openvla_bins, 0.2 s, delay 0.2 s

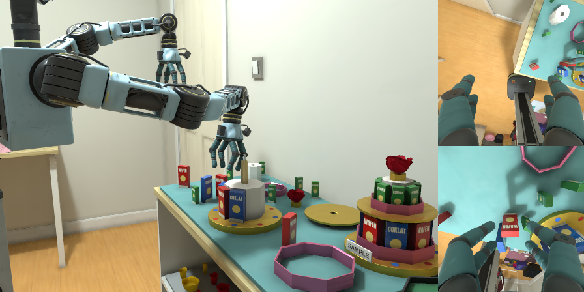R 23 61 1210, -12 99 3, 70 11 -71, 49, tips 19 -33 131, 19 33 131, -19 33 131, -19 -33 131. L -180 -227 1421, 2 98 18, 62 13 -77, 112, tips 19 66 131, 19 -66 131, -19 -66 131, -19 66 131. Base. Camera 398, -2 -98 -18

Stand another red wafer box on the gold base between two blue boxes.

127 139 130 128 127 128 112 128 128 128 128 128 128 128 128 128 128 128 128 128 128 128 128 128 128 255 128 128 128 128 128 128 128 128 128 128 128 128 128 128 128
